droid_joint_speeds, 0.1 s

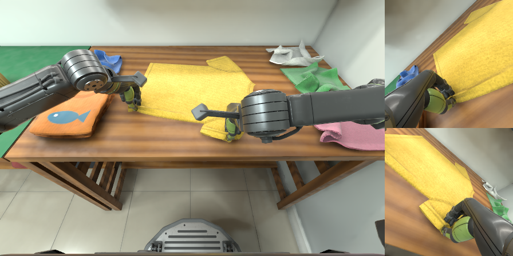R joints 91 40 -87 138 -124 100 -80, 381 -108 16, 1 0 -100, 99 -10 1, 9, tips 15 34 125, 21 58 125, 4 57 125, -12 55 122, -28 62 110. L joints 75 53 -69 117 55 -80 55, 500 189 16, 1 -1 -100, -99 11 -2, 5, tips 15 -35 125, 21 -55 126, 4 -56 125, -12 -54 122, -28 -56 110. Torso joints 217. Base. Head 0 52. Camera 96 0 400, 62 0 -78, 0 -100 0

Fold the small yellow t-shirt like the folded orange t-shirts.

[0.01, 0.00, 0.01, -0.02, 0.02, -0.01, -0.02, 1.00, 0.000, 0.020, -0.004, 0.000, -0.014, 0.000, 0.000, -0.015, 0.000, 0.000, -0.019, 0.000, -0.001, -0.019, 0.000, 0.01, 0.00, 0.00, -0.01, 0.01, 0.00, -0.01, 1.00, 0.000, -0.018, 0.002, 0.001, 0.011, -0.001, 0.000, 0.015, 0.000, 0.000, 0.019, 0.001, 0.004, 0.019, 0.000, 0.000, 0.000, 0.000, 0.00, 0.00, 0.00]
